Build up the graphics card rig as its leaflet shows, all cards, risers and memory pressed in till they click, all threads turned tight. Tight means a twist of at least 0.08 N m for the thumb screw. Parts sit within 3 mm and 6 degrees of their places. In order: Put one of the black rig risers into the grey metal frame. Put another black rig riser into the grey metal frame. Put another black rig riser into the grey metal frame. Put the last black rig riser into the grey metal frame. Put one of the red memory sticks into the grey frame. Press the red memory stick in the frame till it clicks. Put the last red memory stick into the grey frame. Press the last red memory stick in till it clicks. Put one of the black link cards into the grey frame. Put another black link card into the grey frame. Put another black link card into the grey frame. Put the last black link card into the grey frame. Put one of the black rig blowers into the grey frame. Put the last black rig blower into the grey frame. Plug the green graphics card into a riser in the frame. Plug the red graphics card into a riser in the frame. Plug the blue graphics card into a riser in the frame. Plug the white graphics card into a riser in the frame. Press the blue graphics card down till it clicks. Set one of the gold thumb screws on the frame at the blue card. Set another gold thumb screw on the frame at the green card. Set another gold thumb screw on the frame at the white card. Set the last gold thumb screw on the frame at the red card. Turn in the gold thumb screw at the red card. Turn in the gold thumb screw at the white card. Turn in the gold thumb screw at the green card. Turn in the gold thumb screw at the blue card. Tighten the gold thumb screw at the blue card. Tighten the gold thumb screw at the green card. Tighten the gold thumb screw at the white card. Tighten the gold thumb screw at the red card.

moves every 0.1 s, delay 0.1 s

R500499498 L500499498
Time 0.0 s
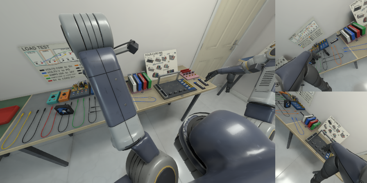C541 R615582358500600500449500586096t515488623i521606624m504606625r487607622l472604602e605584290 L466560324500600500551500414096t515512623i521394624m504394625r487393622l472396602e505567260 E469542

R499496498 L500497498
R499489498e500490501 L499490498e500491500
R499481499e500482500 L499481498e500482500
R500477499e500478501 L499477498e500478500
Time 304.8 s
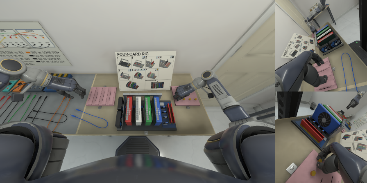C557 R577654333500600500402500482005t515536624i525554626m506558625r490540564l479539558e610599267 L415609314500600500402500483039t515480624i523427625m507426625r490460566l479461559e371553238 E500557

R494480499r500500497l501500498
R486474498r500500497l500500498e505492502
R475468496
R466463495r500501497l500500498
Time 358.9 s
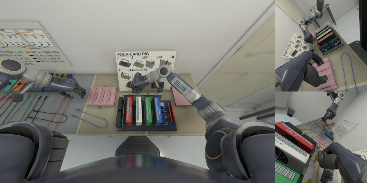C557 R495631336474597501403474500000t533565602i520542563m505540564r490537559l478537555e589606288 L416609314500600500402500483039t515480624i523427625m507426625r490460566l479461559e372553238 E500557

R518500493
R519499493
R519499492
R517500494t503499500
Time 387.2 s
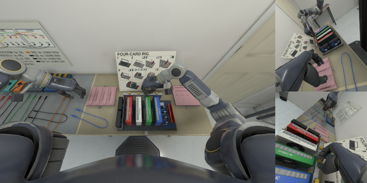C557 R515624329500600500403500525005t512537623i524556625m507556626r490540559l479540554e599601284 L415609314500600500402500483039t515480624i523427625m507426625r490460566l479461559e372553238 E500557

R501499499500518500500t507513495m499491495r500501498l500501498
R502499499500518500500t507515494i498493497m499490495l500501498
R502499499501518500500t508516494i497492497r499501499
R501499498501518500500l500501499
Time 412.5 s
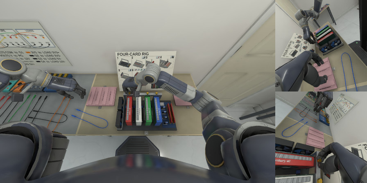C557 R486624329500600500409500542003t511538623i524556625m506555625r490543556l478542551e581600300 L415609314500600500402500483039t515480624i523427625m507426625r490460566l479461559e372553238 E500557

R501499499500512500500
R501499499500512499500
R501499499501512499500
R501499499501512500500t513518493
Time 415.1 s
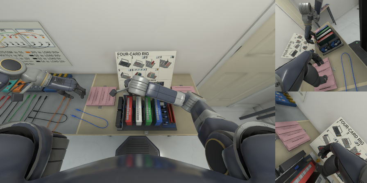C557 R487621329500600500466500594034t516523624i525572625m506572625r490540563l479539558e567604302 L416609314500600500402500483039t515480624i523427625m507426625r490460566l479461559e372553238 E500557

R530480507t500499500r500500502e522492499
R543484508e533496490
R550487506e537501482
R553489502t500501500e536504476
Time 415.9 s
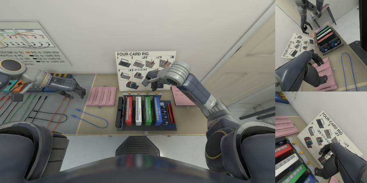C557 R521608331500600500466500594046t515517624i524577625m506577625r490540566l478539560e591604289 L415609314500600500402500483039t515480624i523427625m507426625r490460566l479461559e371553238 E500557

R548489479e524503462
R546489476e528495459
R544490473e531489454
R540490472e528487452
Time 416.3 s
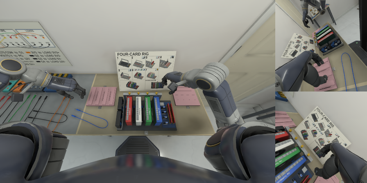C557 R543604323500600500466499594046t515517624i524577625m506577625r490540566l478539560e603605271 L415609314500600500402500483039t515480624i523427625m507426625r490460566l479461559e371553238 E500557

R535491473e523485451
R528493476e513490458
R521494481
R511497490
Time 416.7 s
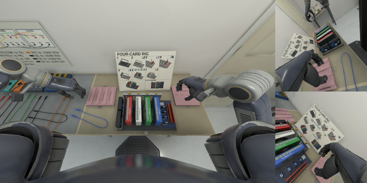C557 R558600311500600501466499594046t515517624i524577625m506577625r490540566l478539560e612600250 L415609314500600500402500483039t515480624i523427625m507426625r490460566l479461559e371553239 E500557

R504499497
hold
hold
hold
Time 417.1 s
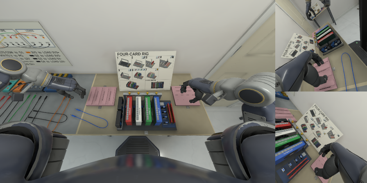C557 R561599309500600500466500594046t515517624i524577625m506577625r490540566l478539560e612600246 L415609314500600500402500483039t515480624i523427625m507426625r490460566l479461559e371553239 E500557

hold
hold
hold
hold
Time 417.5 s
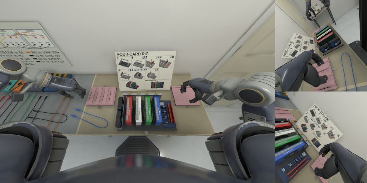C557 R561599309500600500466500594046t515517624i524577625m506577625r490540566l478539560e612600246 L415609314500600500402500483039t515480624i523427625m507426625r490460566l479461559e371553239 E500557

hold
hold
hold
hold
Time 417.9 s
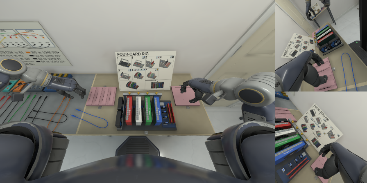C557 R561599309500600500466500594046t515517624i524577625m506577625r490540566l478539560e612600246 L415609314500600500402500483039t515480624i523427625m507426625r490460566l479461559e371553239 E500557

hold
hold
hold
hold
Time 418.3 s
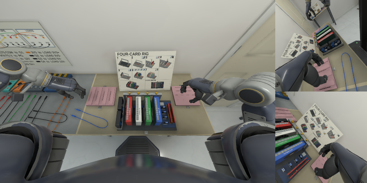C557 R561599309500600500466500594046t515517624i524577625m506577625r490540566l478539560e612600246 L415609314500600500402500483039t515480624i523427625m507426625r490460566l479461559e371553239 E500557

done
